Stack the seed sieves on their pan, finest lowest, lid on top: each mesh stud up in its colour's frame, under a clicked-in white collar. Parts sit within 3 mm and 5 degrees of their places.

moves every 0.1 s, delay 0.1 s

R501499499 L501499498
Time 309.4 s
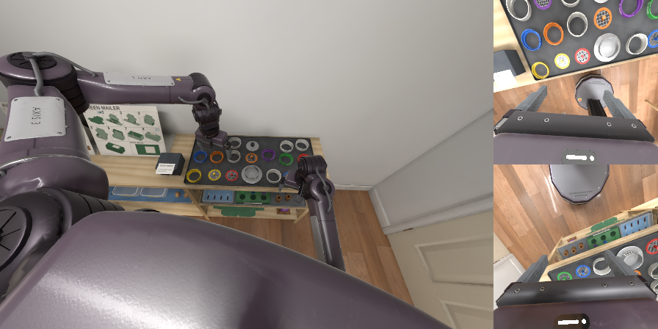C558 R553663319500600500406500535110e556625230 L471644357500600500594500465110e413545322

B503500502
B509500509
R500500499 B518501518
B528502526
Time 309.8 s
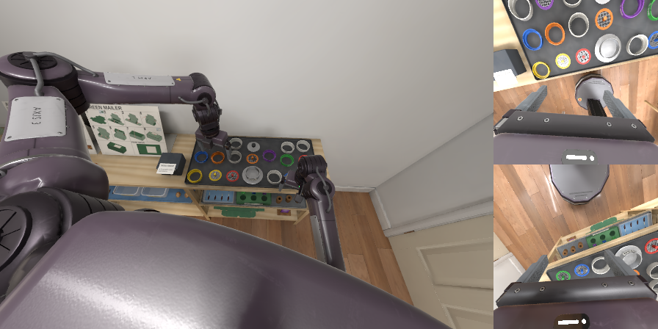C557 R554663320500600500406500535110e556625230 L471643358500600500594500465110e414546324

R501501502 L500501503 B535503533
B540503538
B543504542
B545504543
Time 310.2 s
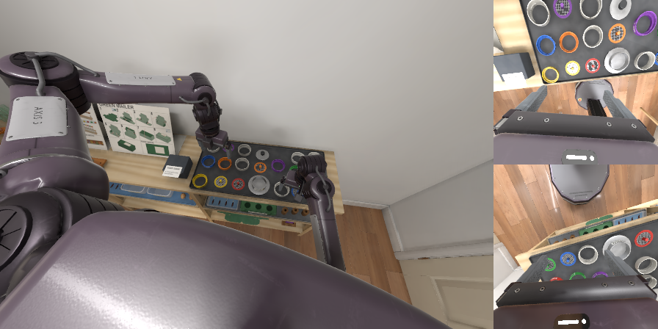C558 R553664320500600500406500535110e555625227 L471644358500600500594500465110e414546322

B544504543
B542503540
B537503536
B531502530
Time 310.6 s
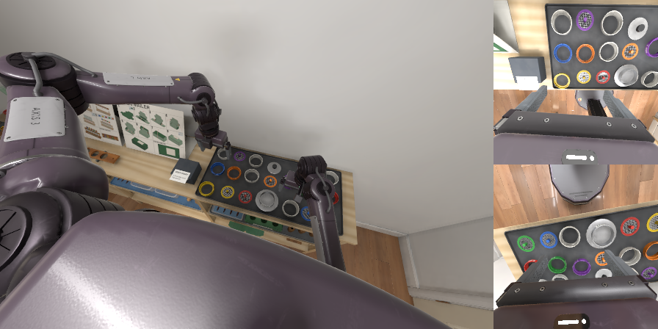C558 R553663319500600500406500535110e556625227 L471644357500600500594500465110e413545321

B523501522
B515501514
hold
hold
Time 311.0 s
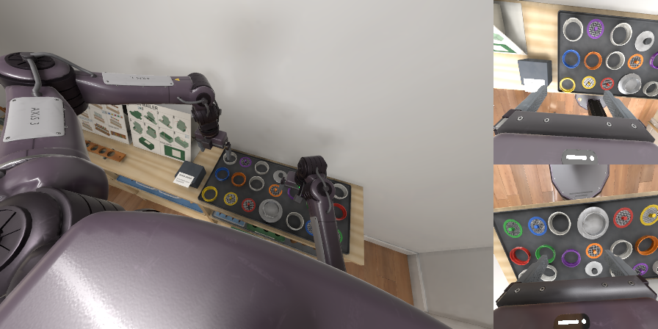C558 R553663318500600500406500535110e556625227 L471644356500600500594500465110e412545320

hold
hold
hold
hold
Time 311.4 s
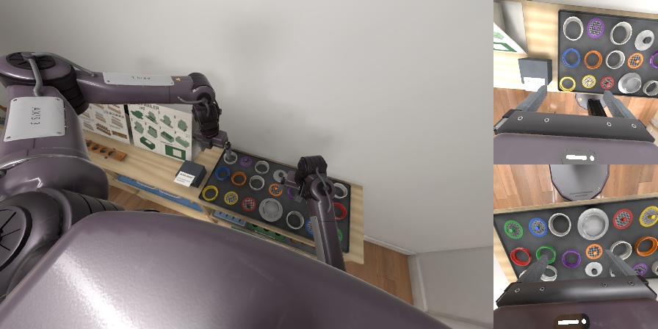C557 R554663320500600500406500535110e557625231 L471643358500600500594500465110e413545323

hold
R500497503502499499500
R499494510505497497500
R498491520509494495500
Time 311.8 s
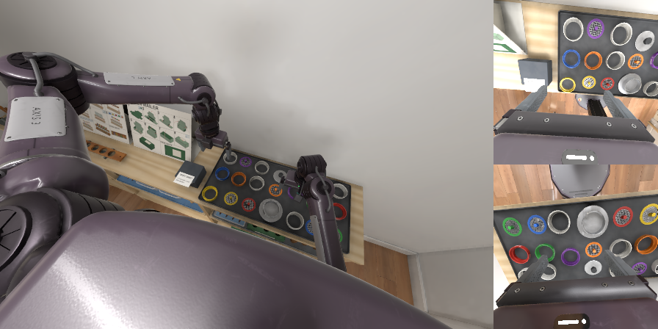C558 R553663321501600502406501534110e557625230 L471644357500600500594500465110e413545322

R497488530512491494500
R495484538515489493500 L501499499
R491481543517487492500
R487478545519485492500
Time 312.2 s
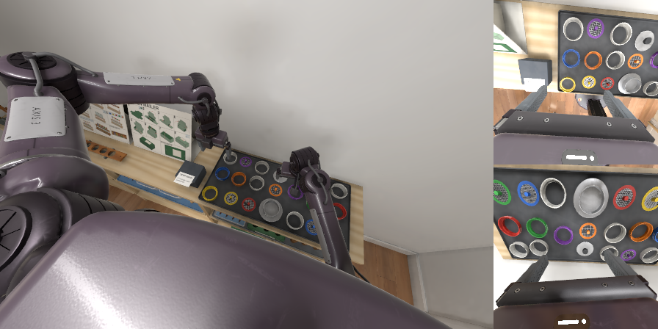C558 R551657336510597522402505520110e563623236 L471643357500600500594500465110e413545322

R483477544520482492500e527488525
R480478541520479491500e531484527
R479482536518477492500e533480528
R480488530515476493500e534476528
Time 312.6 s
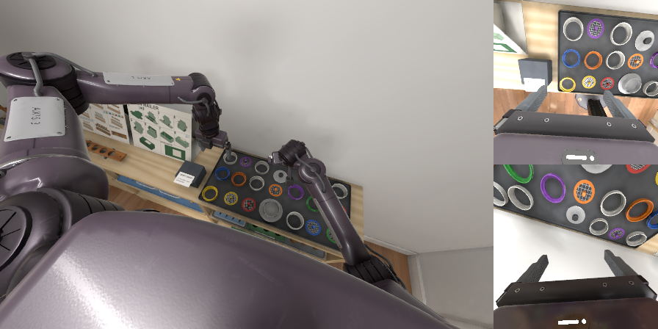C558 R543648355512585551402517495110e576618246 L471643357500600500594500465110e413545322

R484496522511475493500e535472526
R492506512507475493500e536468524
R504514503502477494500e536464521
R519521494496479494500e534461518
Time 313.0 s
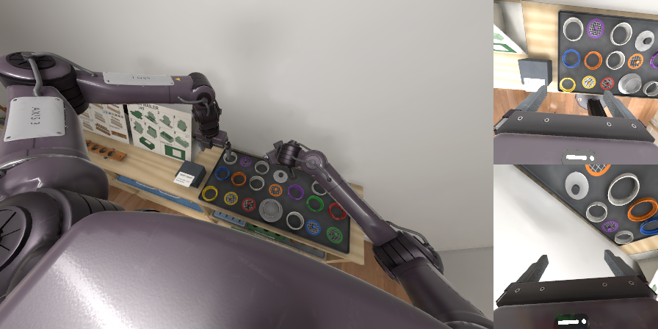C558 R538648364499576565412530463110e591606257 L471643357500600500594500465110e413545322

R534525487491483494500e532458514
R549526480487488495500e530457510
R562523475484493495500e528457506
R571518469482497496500e525459502
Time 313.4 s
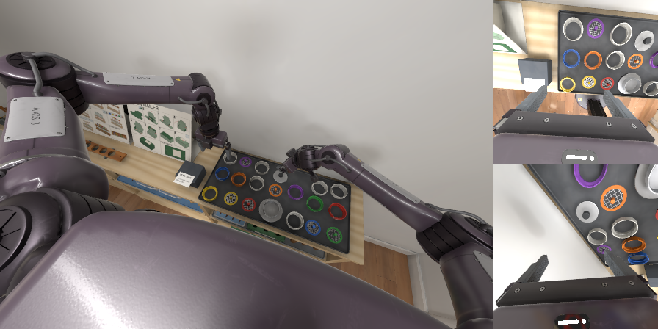C558 R554660358492585552426530440110e606589262 L471644357500600500594500465110e413545322

R576511465482502497500e522460499
R577504462482506498500e519463496
R573498460482509498500e515466496
R566493460484511499500e512471495
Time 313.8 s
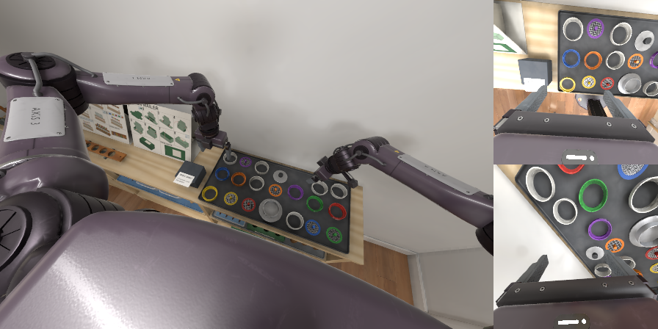C558 R587664343498596527424516438110e617571260 L471644357500600500594500465110e412545322

R557490462486512500500e510475493
R549488465488512500500e507479495
R539488469490511501500e505482497
R529490475492509501500e503488497
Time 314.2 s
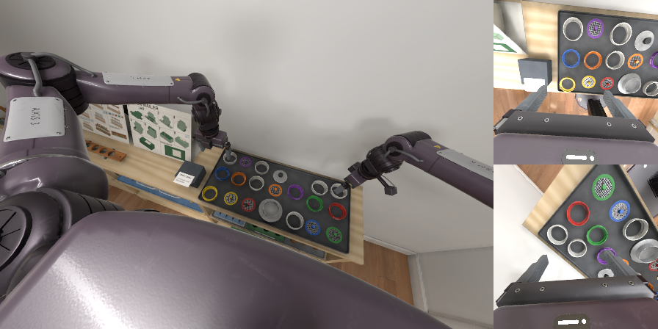C558 R611660327501600507413504450110e623559256 L471644357500600500594500465110e412546322

R520492482494507500500e500493499
R511494488497504500500e500495501
R505497494
hold
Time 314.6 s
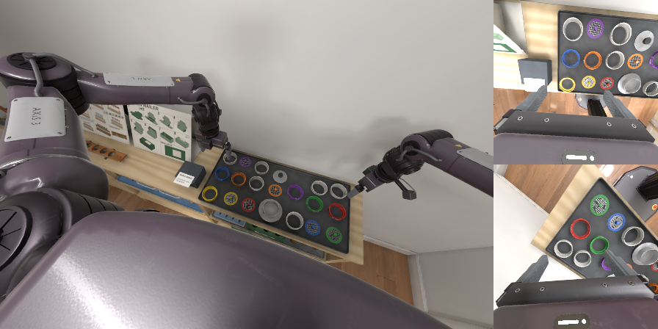C558 R619657320500600500409500458110e624555253 L471644357500600500594500465110e412546322

hold
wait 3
R498499497
hold
hold
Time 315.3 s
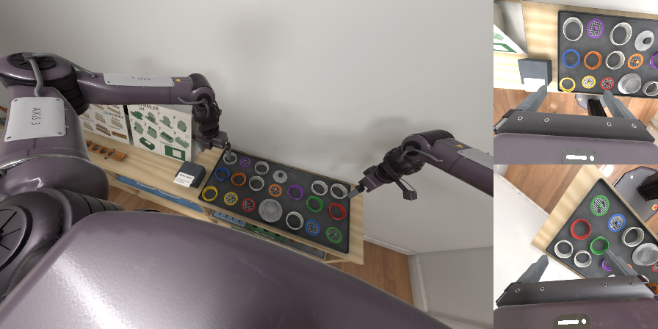C558 R619657320500600500409500458110e625555253 L471644357500600500594500465110e412546322

hold
R503499509500500500485 L496502495500504500481
R507499519 L492505490500509500500
R509499526 L489508487500513500500
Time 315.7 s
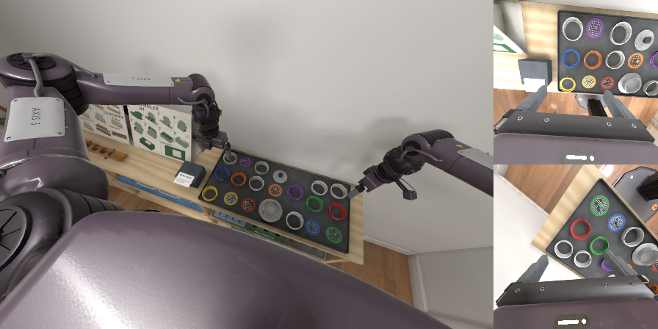C558 R620657322500600500409500458110e624555254 L470644357500600500593500463110e411546322

R510499529 L486510485500516500500
R510499529 L485511482500518500500
R510499526 L485512481500518500500
R508499519 L484512480500519500500
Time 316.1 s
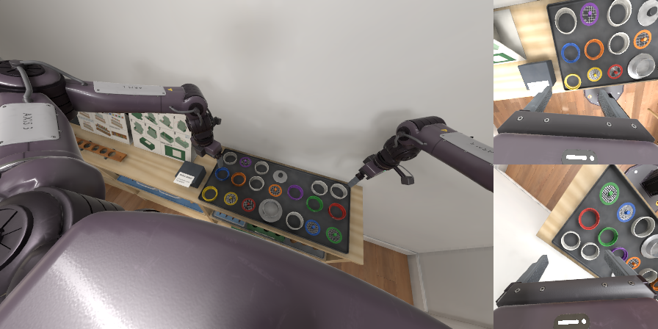C558 R624657334500600500409500458109e616557266 L465649350500600500582500443091e406547318

R506499512 L485512480500519500500
R503499505 L486511482500518500500
L488509483500516500500
L490508486500513500500e491507493
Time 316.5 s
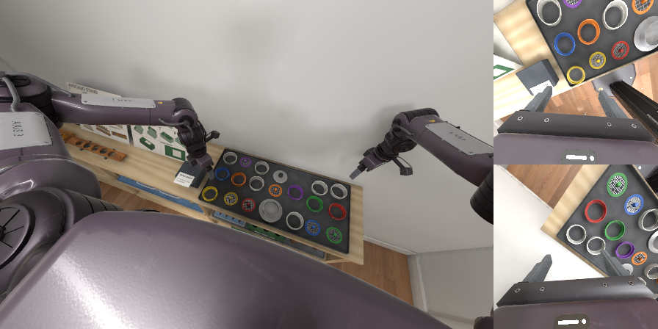C558 R627657341500600500409500458095e609559273 L459654342500600500562500422091e401549313

L492506489500510500500
L496503493500506500500
L499500498
hold
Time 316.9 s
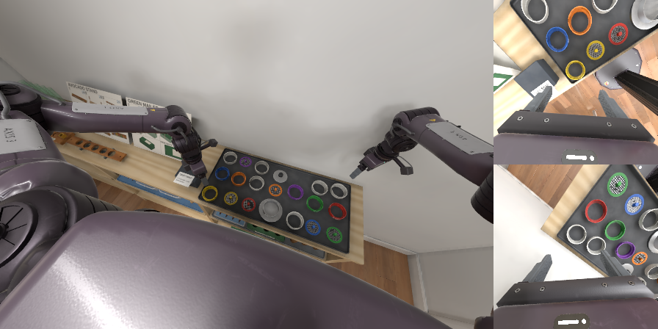C558 R627656341500600500409500458095e609559274 L455656338500600500549500413091e397551310

L500499499
hold
hold
L500499498
R500498496 L499498497
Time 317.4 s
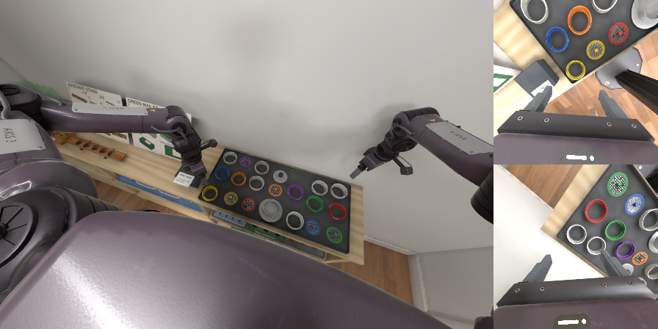C558 R627657341500600500409500458095e609559273 L455657338500600500549500413091e397551309

hold
hold
hold
R499501498 L501501499
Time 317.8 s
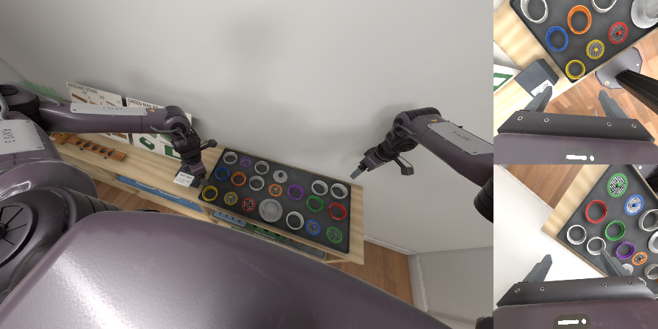C558 R627656341500600500409500458095e610559273 L455656338500600500549500413091e397551309

R499505498e494506506 L500505499e502506503
R500510498e494512505 L500510499e501512503
R500516498e494517505 L500516498e503515503
R499521497e494522505 L500521498e503518505
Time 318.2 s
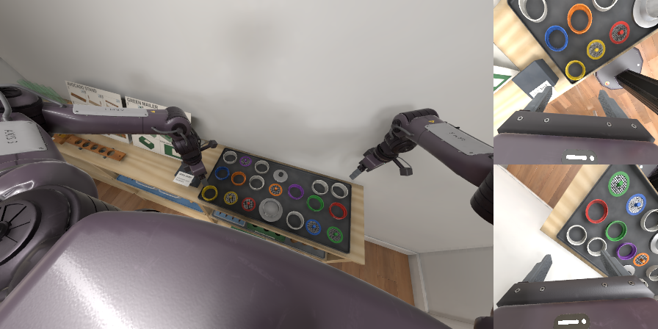C558 R628657341500600500409500458095e609558274 L455657338500600500549500413091e397551309

R499517498e495519504 L500517499e503516504
R500515498e495517505 L501514499e502515503
R500513498e495516505 L501513499e502515503
R499513497e496517504 L500514498e502515503
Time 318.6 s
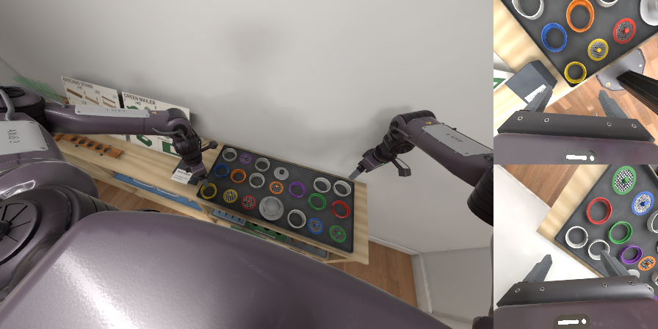C558 R627659341500600500409500458095e609559274 L455659338500600500549500413091e397551309

R500512498e496517504 L500513499e502514503
R500515497e496518504 L500514499e502516503
R499514498e496518504 L500514499e502516503
R499515498e495518504 L500515498e502515503
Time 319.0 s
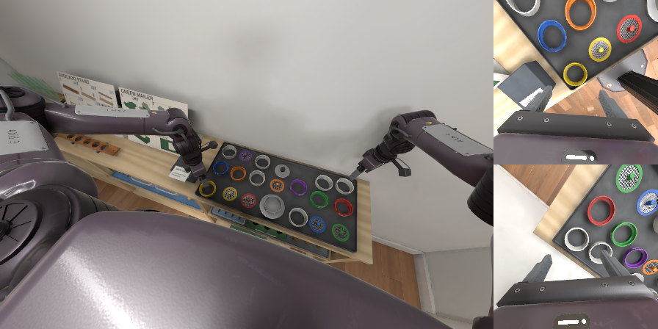C558 R627659341500600500409500458095e609559274 L455659338500600500549500413091e397551310

R500513498e495516505 L500513499e502514503
R500512497e496515504 L500512499e502514503
R499512498e496515504 L500512499e502513503
R499513498e496516504 L500513498e502514503
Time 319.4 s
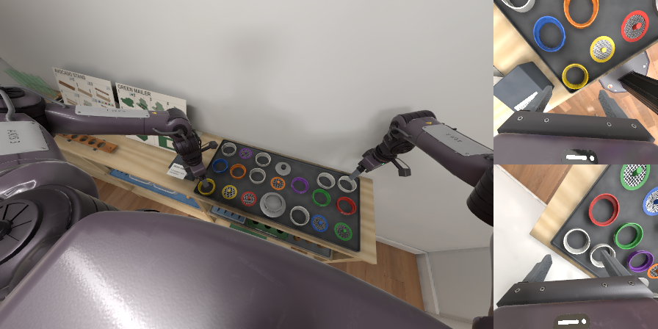C558 R627659341500600500409500458095e609559274 L455659338500600500549500413091e397551310

R500515498e496519504 L500516499e502517503
R500516497e496520504 L500517499e502518503
R500514497e496517504 L500514499e502515503
R500511498e496515504 L500511498e502513503
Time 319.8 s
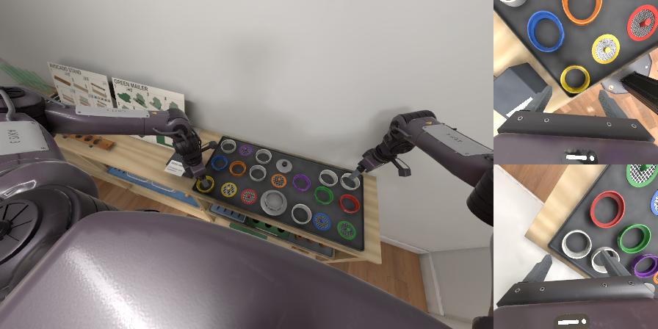C558 R627659341500600500409500458095e609559274 L455659338500600500549500413091e397551310

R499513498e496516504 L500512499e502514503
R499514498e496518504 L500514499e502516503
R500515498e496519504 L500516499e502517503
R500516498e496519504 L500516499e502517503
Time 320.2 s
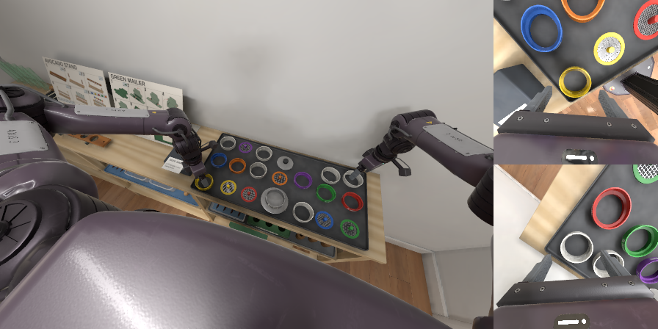C558 R627658341500600500409500458095e609559274 L455658338500600500549500413091e397551310

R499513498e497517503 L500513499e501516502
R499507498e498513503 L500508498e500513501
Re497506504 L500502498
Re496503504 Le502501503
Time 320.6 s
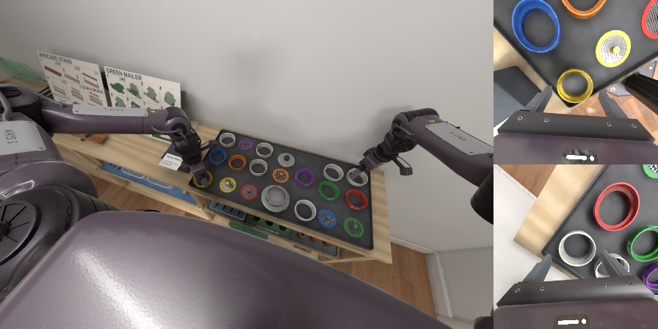C558 R627657341500600500409500458095e609559273 L455657338500600500549500413091e397551309

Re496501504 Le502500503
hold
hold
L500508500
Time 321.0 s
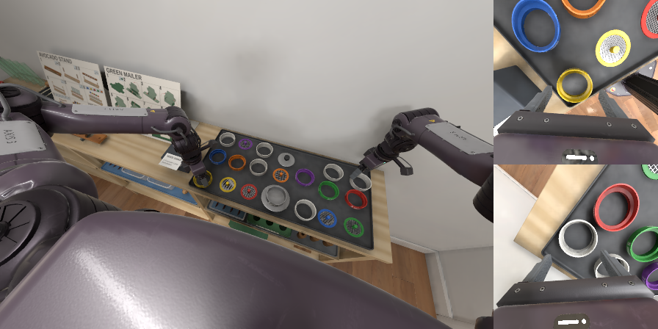C558 R627657341500600500409500458095e609558274 L455657338500600500549500413091e397551309

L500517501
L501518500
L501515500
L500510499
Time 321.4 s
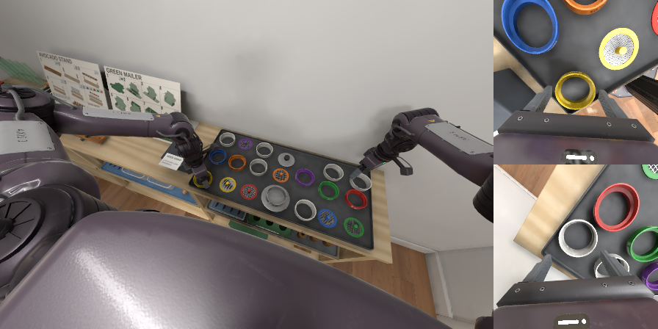C558 R627657341500600500409500458095e609558274 L455663338500600500549500413091e399553311

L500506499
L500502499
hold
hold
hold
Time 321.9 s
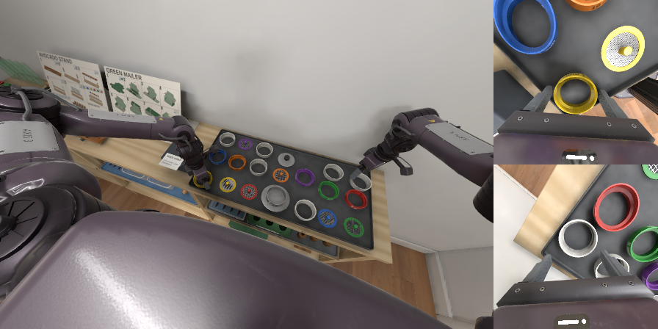C558 R627657341500600500409500458095e609558274 L455666338500600500549500413091e400554312

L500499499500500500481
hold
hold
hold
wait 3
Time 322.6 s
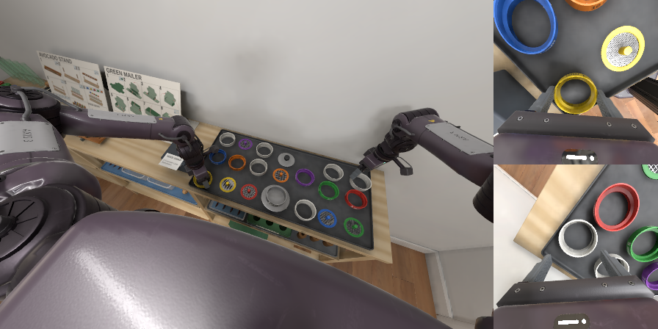C558 R627657341500600500409500458095e609558274 L455666338500600500549500413079e400554312

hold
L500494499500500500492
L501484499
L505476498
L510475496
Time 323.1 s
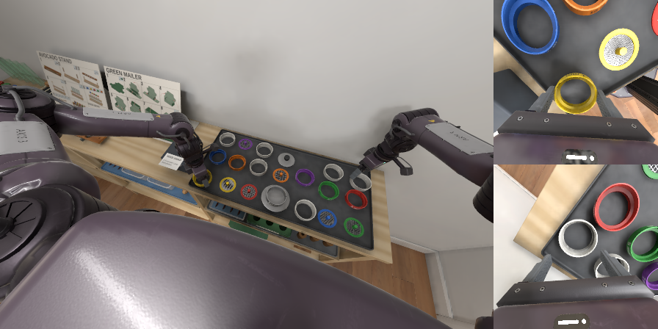C558 R627657341500600500409500458095e609558273 L456661338500600500549500413079e399553311

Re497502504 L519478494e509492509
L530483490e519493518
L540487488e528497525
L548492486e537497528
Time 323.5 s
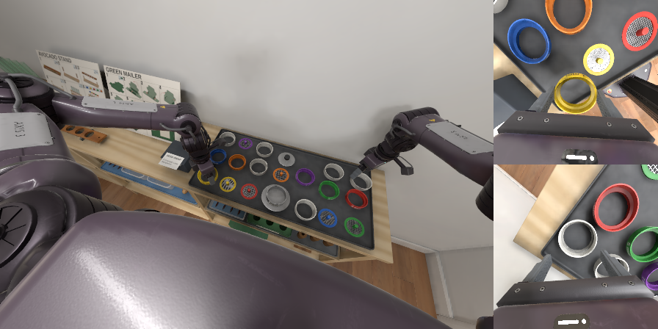C558 R627656341500600500409500458095e610558274 L466652336500600500549500413079e402550314

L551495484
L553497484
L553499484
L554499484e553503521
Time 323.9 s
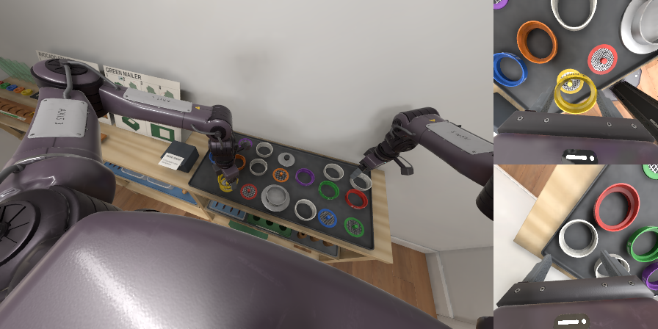C558 R627656341500600500409500458095e609558273 L488650329500600500549500413079e419550326

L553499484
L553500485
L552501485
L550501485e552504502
